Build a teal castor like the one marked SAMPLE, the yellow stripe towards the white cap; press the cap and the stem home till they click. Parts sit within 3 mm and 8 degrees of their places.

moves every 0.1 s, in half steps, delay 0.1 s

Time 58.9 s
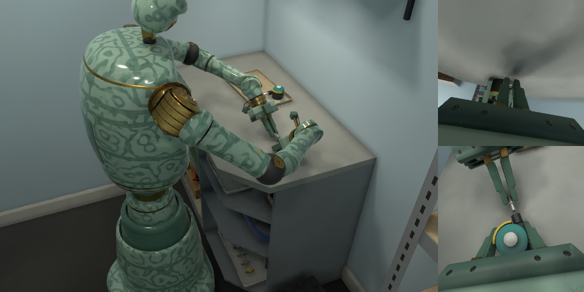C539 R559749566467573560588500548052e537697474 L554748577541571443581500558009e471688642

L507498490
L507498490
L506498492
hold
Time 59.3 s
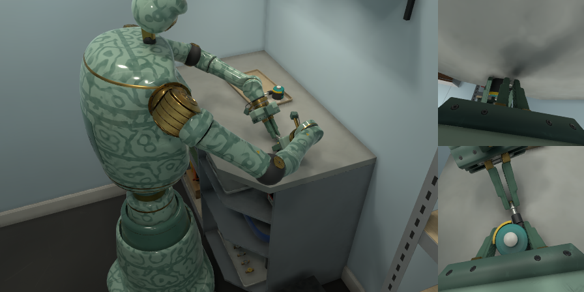C539 R559749565467573560588500548052e537697474 L556748575541571443581500558009e473688640

hold
hold
L504496492
L507496486
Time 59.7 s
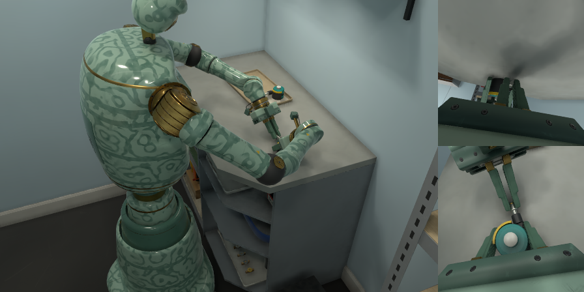C539 R559749565467573560588500548053e537697474 L556748575541571443581500558009e473689640

L509496484
L507498486
L507498486
L509498482
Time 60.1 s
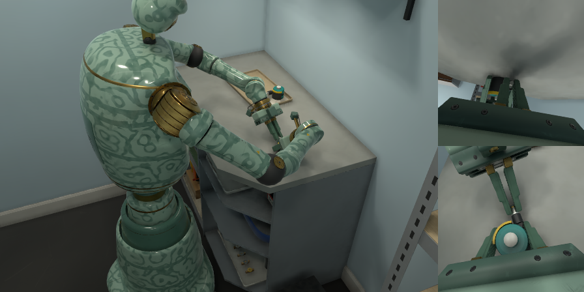C539 R560749565467573560588500548053e537697473 L558748573541572443581500558009e475688638

hold
R492500508500498500500
R491500510
L503496488
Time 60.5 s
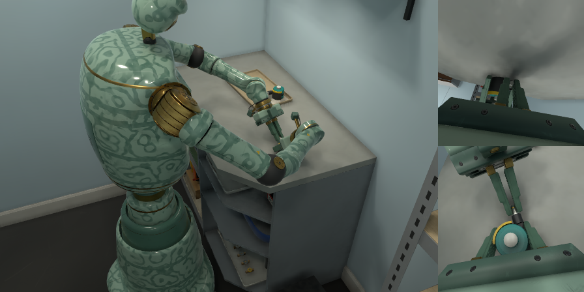C539 R560749564468573560588500548053e537697473 L559748572541572443581500558009e476689637

hold
R494500504 L502498494
R498500500500498500523 L498498498498500498521
R500500500 L498498500
hold
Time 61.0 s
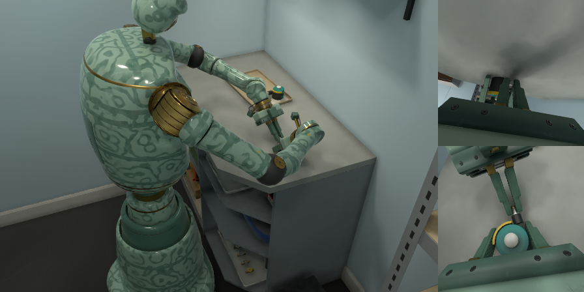C539 R560749564467573560588500548076e537697473 L559748572541571443581500558009e476689637

L500500502
hold
hold
hold
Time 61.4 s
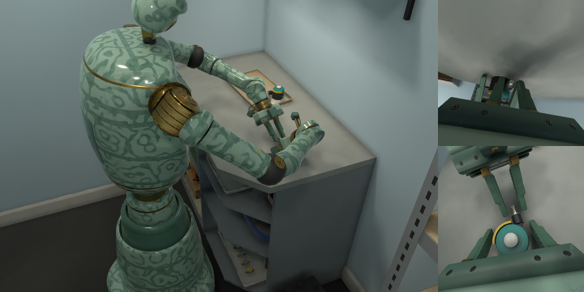C539 R560749564467573560588500548075e537697473 L559748572541571443581500558030e475689637

hold
R498496500 L498498502
R498482500 L491486512
R500466498 L483472523500500500518
R502448496 L474454535e476470543
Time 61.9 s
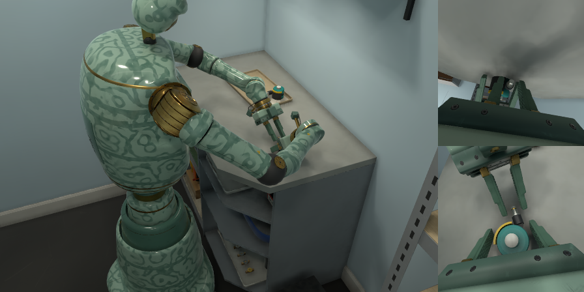C539 R560747564467573560588500548076e538695472 L557746574541571443581500558035e473687641

R506432492500500500517 L464442546500500500530e465462554
R515422479 L457434556e453458556
R522418469500500502517e515468473 L455430558498502500523e449458555
R524426467 L457434554
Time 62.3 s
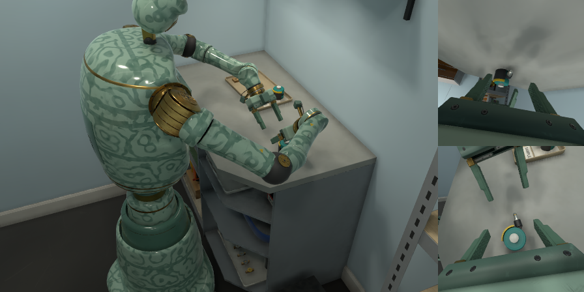C539 R563732561468573560588500548104e542689467 L550733585542571443581499559093e463678653

R522438469500500500505 L462440548500500500510
R517452475 L472456535
R509470484 L481472523
R506484492 L493486512
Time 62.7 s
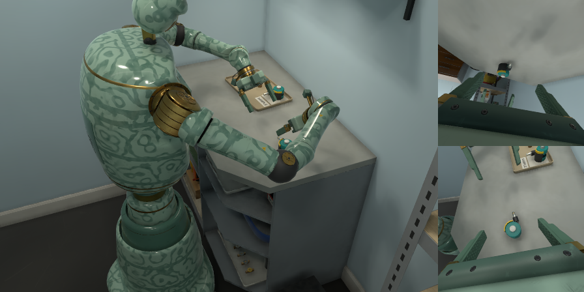C539 R567719554468573560588500548110e544684462 L542722594542571443581499559110e455672659

L498494504
hold
hold
hold
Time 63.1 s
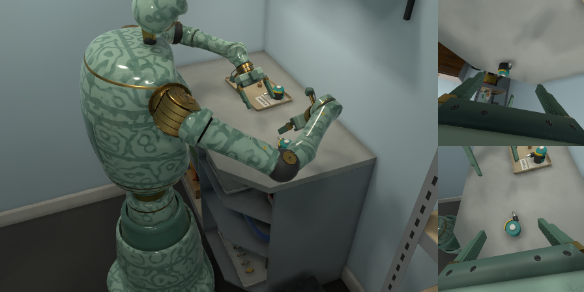C539 R568718554467573560588500548110e544683462 L542721595542571443581500559110e455672659

hold
hold
hold
hold
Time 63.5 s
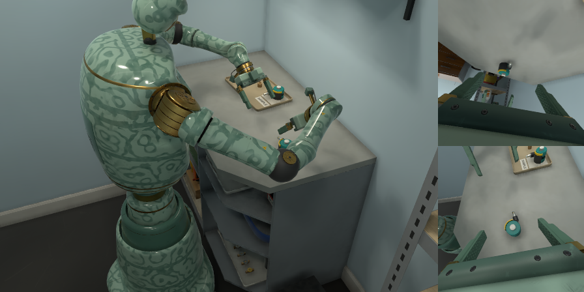C539 R568718554467573560588500548110e544683462 L542721595542571443581500559110e455672659

hold
hold
hold
hold
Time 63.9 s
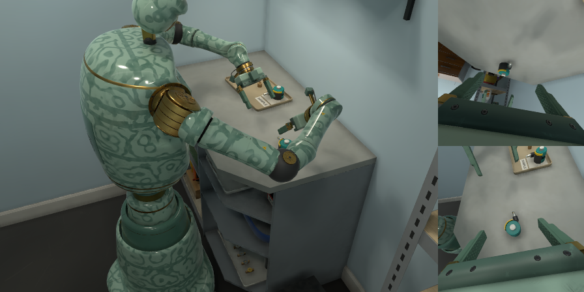C539 R567718554467573560588500548110e544683462 L542721595542571443581500559110e455672659

done
